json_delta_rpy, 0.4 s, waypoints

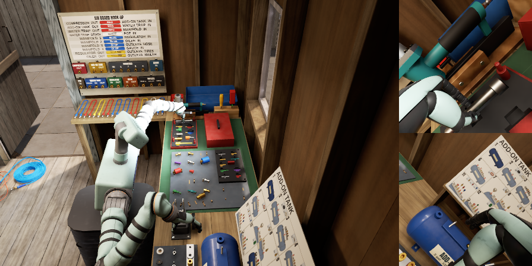R 387 -397 360, 0 0 -100, 100 0 0, 81, tips 13 -10 103, 18 89 104, 3 90 105. L 375 811 38, 4 -1 -100, -1 -100 1, 2, tips 13 -29 104, 13 -48 106, 5 -38 53. Base. Camera 420 -1111 1359, 3 80 -60, 100 -6 -2

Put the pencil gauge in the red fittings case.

{"right": {"position": {"x": 0.4, "y": 0.1, "z": -0.1}, "rotation": {"roll": 0.1, "pitch": 0.0, "yaw": 0.0}, "thumb": {"thumb_x": -0.1, "thumb_y": 0.1, "thumb_z": 0.0}, "index": {"index_x": 0.0, "index_y": -0.1, "index_z": 0.0}}, "left": {"position": {"x": 0.7, "y": -0.5, "z": -3.1}, "grip": 0.00, "thumb": {"thumb_x": 2.1, "thumb_y": -19.1, "thumb_z": -7.6}, "index": {"index_x": 3.9, "index_y": 19.6, "index_z": -8.7}, "middle": {"middle_x": 0.0, "middle_y": 0.6, "middle_z": 0.5}}, "base": {"forward": 0.1, "left": -0.1, "turn_left": 0.0}}
